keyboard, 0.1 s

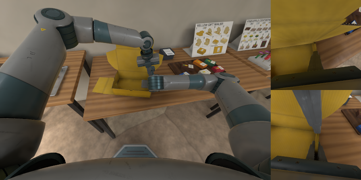R 111 513 453, 7 78 63, 99 -1 -10, 9. L 110 446 487, 24 97 8, 97 -24 -9, 0. Base. Head 0 51. Camera 541, 0 78 62, 100 0 0

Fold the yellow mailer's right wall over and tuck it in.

R> d1 f1 w1 x9 L> a11 r13 w1
